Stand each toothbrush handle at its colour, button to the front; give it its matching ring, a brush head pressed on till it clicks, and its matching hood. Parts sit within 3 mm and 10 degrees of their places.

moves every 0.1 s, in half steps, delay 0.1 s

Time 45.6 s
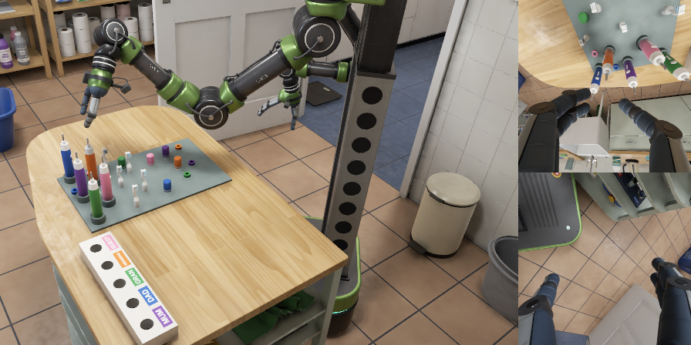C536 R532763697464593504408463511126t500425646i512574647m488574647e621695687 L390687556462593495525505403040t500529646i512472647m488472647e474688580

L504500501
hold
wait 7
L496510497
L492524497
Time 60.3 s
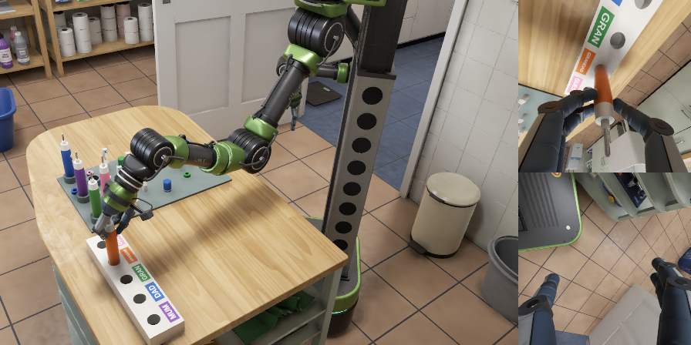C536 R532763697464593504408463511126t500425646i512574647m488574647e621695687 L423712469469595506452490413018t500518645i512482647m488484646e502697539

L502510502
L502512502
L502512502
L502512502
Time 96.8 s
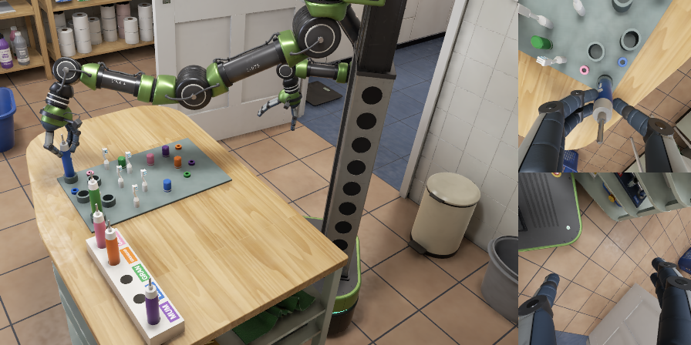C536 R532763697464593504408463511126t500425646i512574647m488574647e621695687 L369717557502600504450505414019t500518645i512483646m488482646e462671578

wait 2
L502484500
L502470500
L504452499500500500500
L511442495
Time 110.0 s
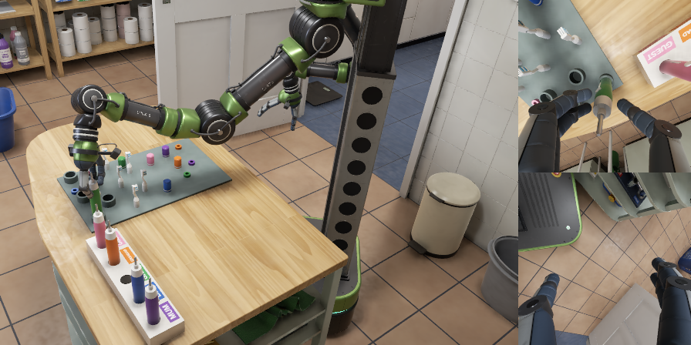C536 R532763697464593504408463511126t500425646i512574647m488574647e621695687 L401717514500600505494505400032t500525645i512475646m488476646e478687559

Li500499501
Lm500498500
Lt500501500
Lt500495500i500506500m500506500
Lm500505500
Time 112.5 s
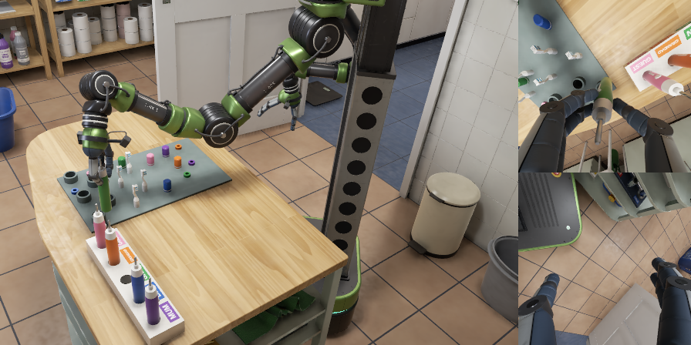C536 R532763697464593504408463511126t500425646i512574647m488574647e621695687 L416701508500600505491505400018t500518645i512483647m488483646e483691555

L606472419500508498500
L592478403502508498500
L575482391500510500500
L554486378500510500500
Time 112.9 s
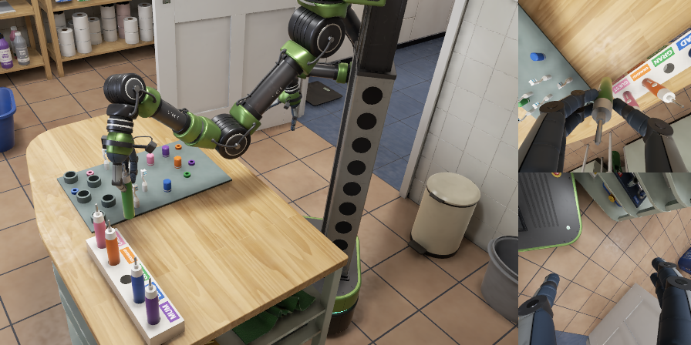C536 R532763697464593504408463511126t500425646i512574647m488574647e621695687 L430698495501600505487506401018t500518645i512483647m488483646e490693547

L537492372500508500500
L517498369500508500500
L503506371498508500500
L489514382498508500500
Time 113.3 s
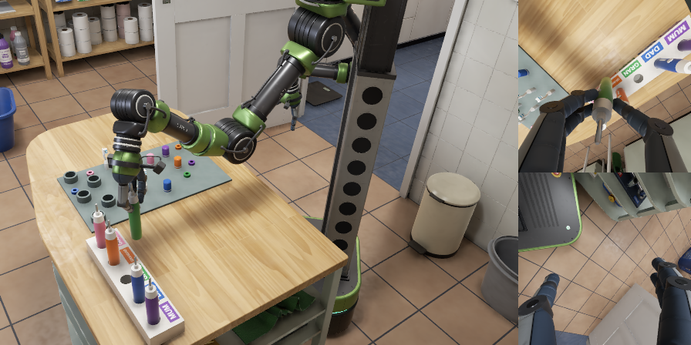C536 R532763697464593504408463511126t500425646i512574647m488574647e621695687 L436698471502600506481506402018t500518645i512483647m488483646e492686535

L483522399
L483528429498504502500
L490530456
L494524481
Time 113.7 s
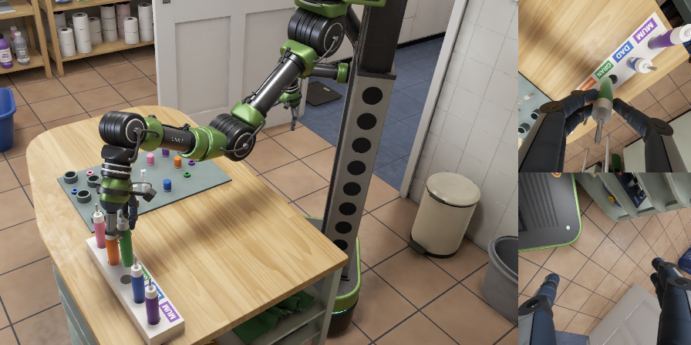C536 R532763697464593504408463511126t500425646i512574647m488574647e621695687 L433702457502600506479506402018t500518645i512483647m488483646e491679528

L499516494
hold
hold
hold
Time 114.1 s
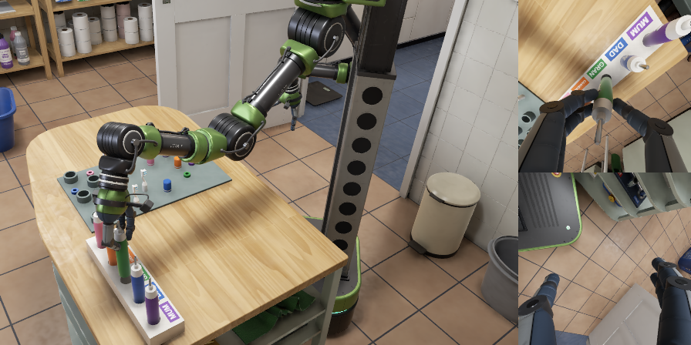C536 R532763697464593504408463511126t500425646i512574647m488574647e621695687 L433705455502600505478505403018t500518645i512483647m488483646e491679528

hold
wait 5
L504498503502500500500
hold
L504500501504500499500
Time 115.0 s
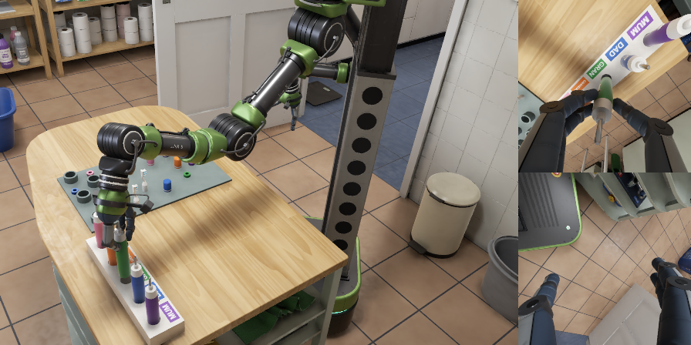C536 R532763697464593504408463511126t500425646i512574647m488574647e621695687 L433705455502600506478506403018t500518645i512483647m488483646e491679528

L504504501
L504508501
L504510503
L502510502
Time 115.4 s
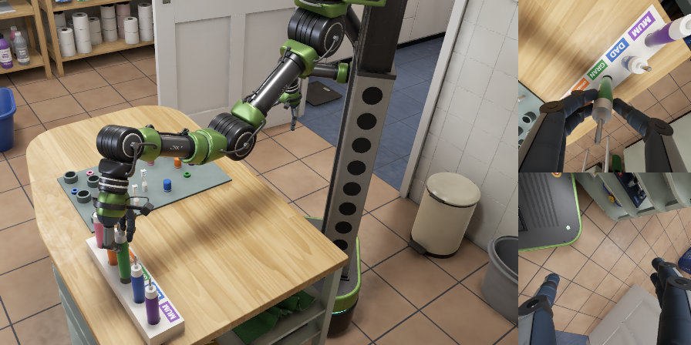C536 R532763697464593504408463511126t500425646i512574647m488574647e621695687 L433707455502600507478507403018t500518645i512483647m488483646e491679528

L502510502
L502510502
L502510502
L502510502
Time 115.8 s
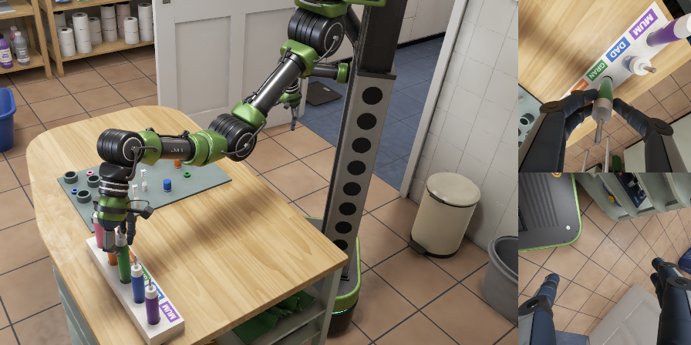C536 R532763697464593504408463511126t500425646i512574647m488574647e621695687 L433709455502600507478507403018t500518645i512483647m488483646e491679528

L502510502
L504510503
L504510501
L504510501
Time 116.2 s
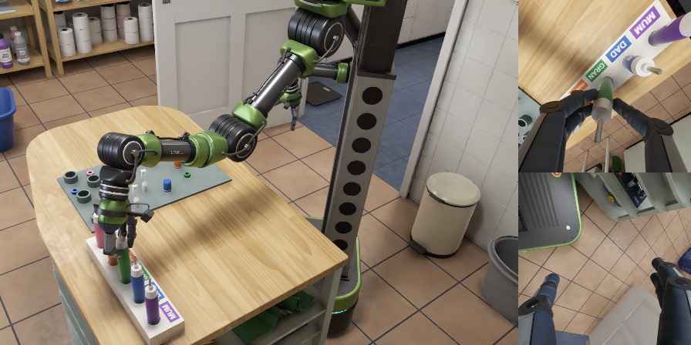C536 R532763697464593504408463511126t500425646i512574647m488574647e621695687 L433711455502600507478507403018t500518645i512483647m488483647e492680529

L502510500
L502510502t500485494i500516494
L502510502
L502510502
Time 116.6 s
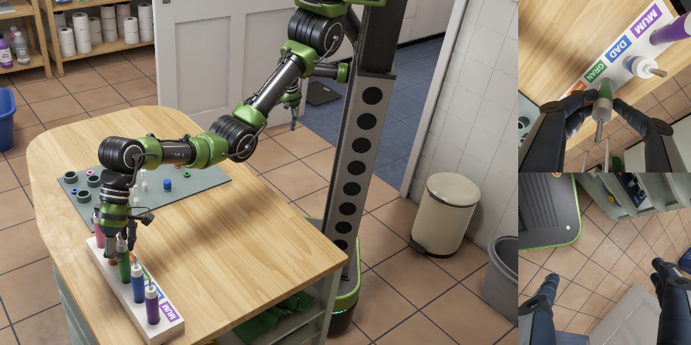C536 R532763697464593504408463511126t500425646i512574647m488574647e621695687 L433714455502600507478507403018t500518645i512483647m488483646e492681529

L502510502
L502510502
L502510502
L502510502
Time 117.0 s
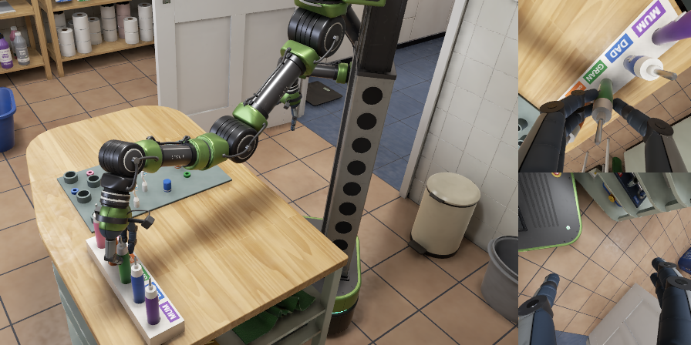C536 R532763697464593504408463511126t500425646i512574647m488574647e621695687 L433716455502600507478507403018t500518645i512483647m488483646e492681529

L504510503
L504508503
hold
hold
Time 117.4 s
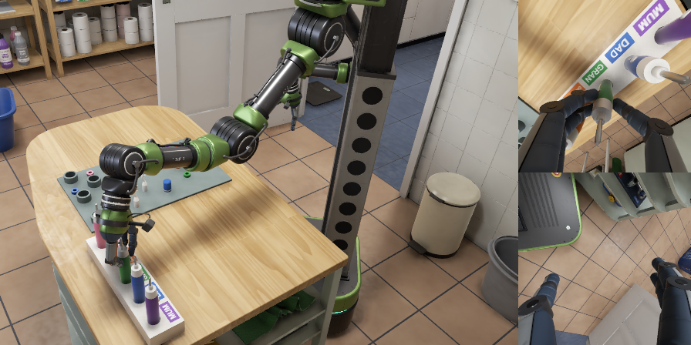C536 R532763697464593504408463511126t500425646i512574647m488574647e621695687 L433718455502600507478507403018t500518645i512483647m488483646e493682530

Lt500488496i500513495m500511496
Lt500495499i500505499m500504499
Lt500501500i500499500m500499500
Lt500502500i500498500m500498500
Lt500503500i500497500m500497500
Lt500504500i500496500m500496500
hold
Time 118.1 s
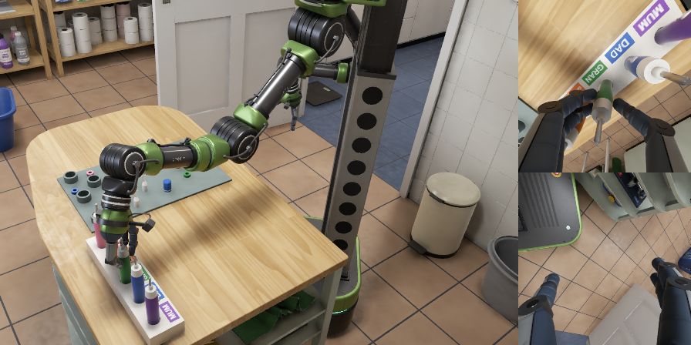C536 R532763697464593504408463511126t500425646i512574647m488574647e621695687 L433718455502600507478507403024t500521645i512480647m488480647e493682530

Lt500501500i500497500
Lt500502500i500497500m500497500
Lt500505500i500494499m500494500
Lt500505500
Lt500504500
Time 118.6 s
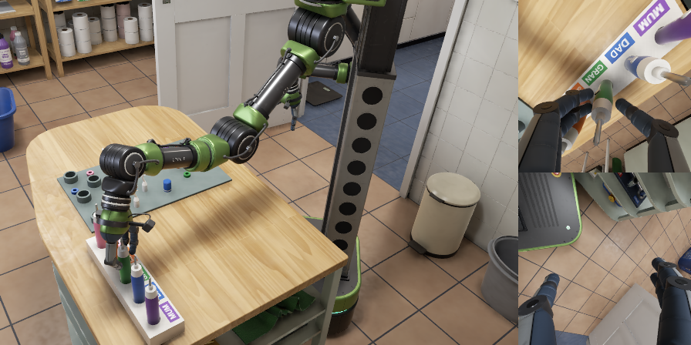C536 R532763697464593504408463511126t500425646i512574647m488574647e621695687 L433718455502600507478507403037t500527645i512473647m488473647e493682530

Li500499500
hold
L502496500
L502484500
L502468502
L501436506
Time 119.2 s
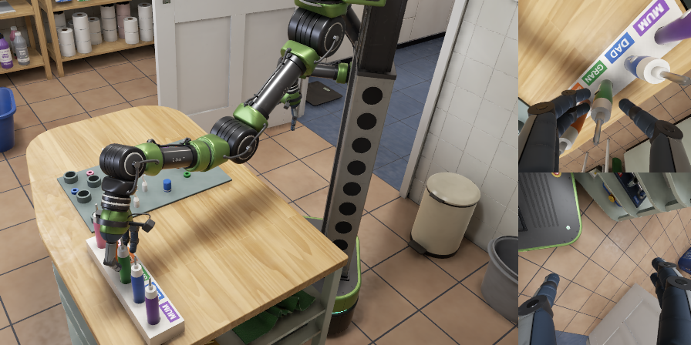C536 R532763697464593504408463511126t500425646i512574647m488574647e621695687 L433717455502600507478507403040t500529645i512472646m488472647e493682529

L498408514
L491390537
L486390563500502500500
L479408594498506500500
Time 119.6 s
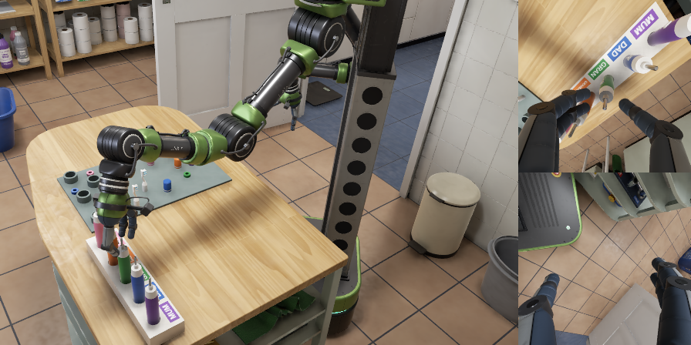C536 R532763697464593504408463511126t500425646i512574647m488574647e621695687 L432702458502600507478507403040t500529645i512472646m488472647e490679529

L477430614
L477456628500508500500
L480474637500506502500
L486492639500508500500
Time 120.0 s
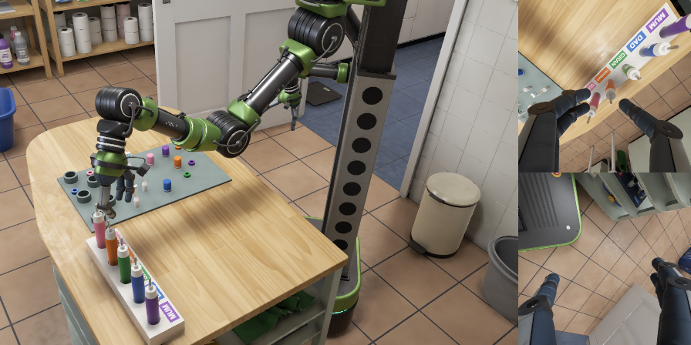C536 R532763697464593504408463511126t500425646i512574647m488574647e621695687 L427691479502600505474506404040t500529645i512472646m488472647e486683538

L489502642500508500500
L496512641500508500500
L501518641500508500500
L508524638498508500500
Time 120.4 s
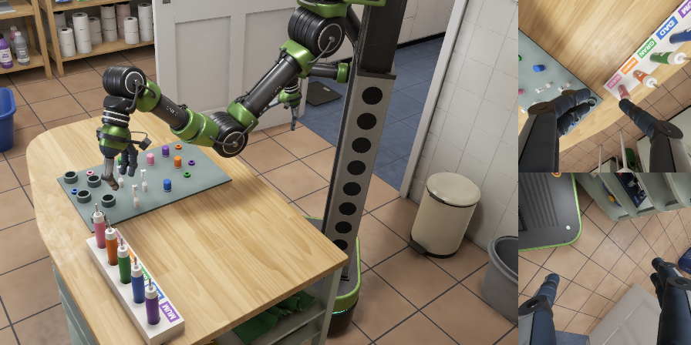C536 R532763697464593504408463511126t500425646i512574647m488574647e621695687 L426692500501600504470505405040t500529645i512472646m488472647e487692551

L514528639t500497500i500503500m500504500
L520534636500506500500t500495500i500505500m500505500
L525538634500508500500t500499500i500501500m500501500
L531542631500508500500t500495499i500504499m500504499
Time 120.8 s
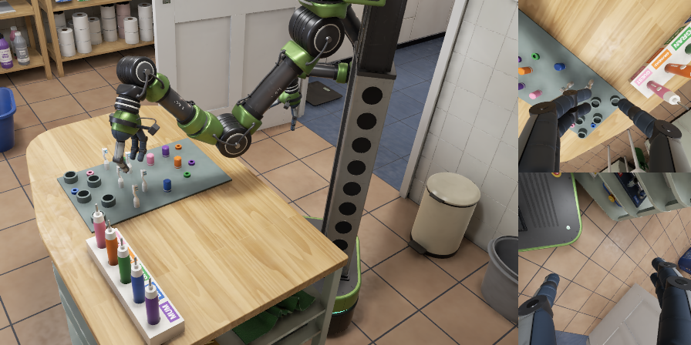C536 R532763697464593504408463511126t500425646i512574647m488574647e621695687 L428697523501600503467504406034t500526645i512475646m488475647e492701564

L535542630500508502500t500498500i500502500m500502500
L542546627500508502500t500495499i500504499m500505499
L546548625t500500501i500500501m500501500
L550552622498506500500m500499500
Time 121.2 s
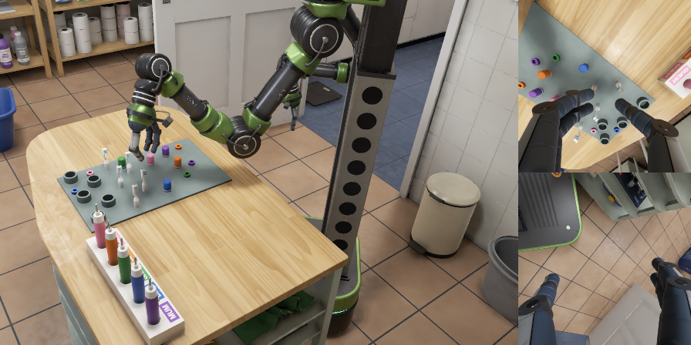C536 R532763697464593504408463511126t500425646i512574647m488574647e621695687 L433705545500600502462502407027t500522645i512478646m488478646e502709576

L553552618498506500500
L557556615498508500500t500501500
L562558611500508500500
L564562607
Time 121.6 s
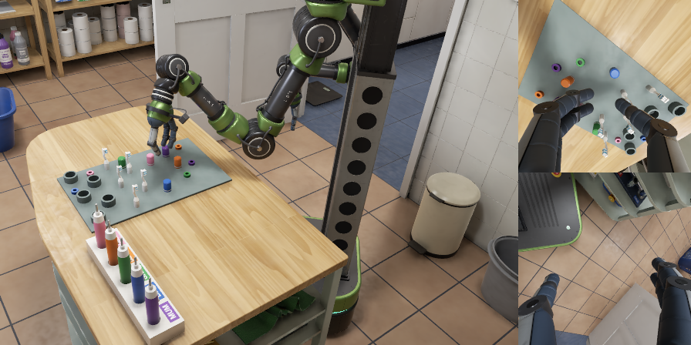C536 R532763697464593504408463511126t500425646i512574647m488574647e621696687 L442714565500600501459501409030t500524646i512477647m488477646e516716584

L567564602500506500500
L563564591500506500500
L556560578500506500500
L541552556
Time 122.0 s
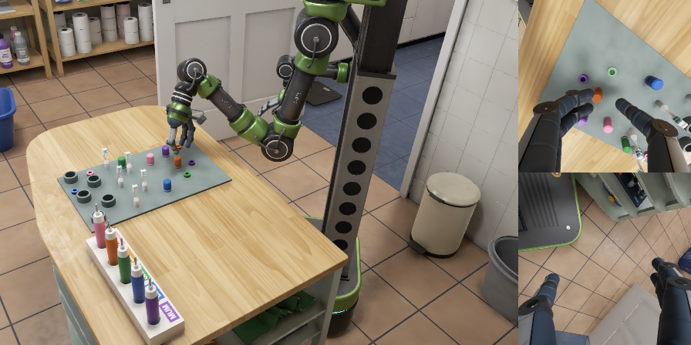C536 R532763697464593504408463511126t500425646i512574647m488574647e621695687 L454726583500600500455500411030t500524646i512477647m488477646e532719587

L528544536
L516532518
L507520507
L502510502
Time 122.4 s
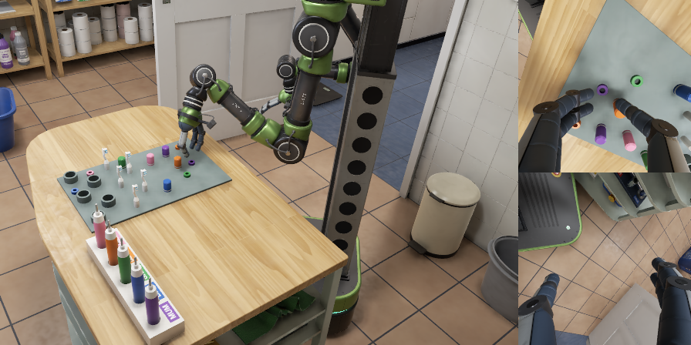C536 R532763697464593504408463511126t500425646i512574647m488574647e621695687 L457732588500600500455500411030t500524646i512477647m488477646e538720586

hold
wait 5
L500500498
hold
hold
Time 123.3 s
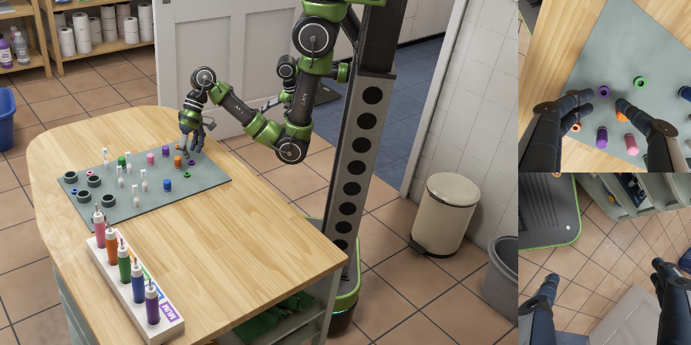C536 R532763697464593504408463511126t500425646i512574647m488574647e621695687 L457733588500600500455500411030t500524646i512477647m488477646e538720586

L500500498
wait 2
L500510500t500498500i500502500m500502500
L500520502t500496499i500503499
L500536502t500498500i500502500
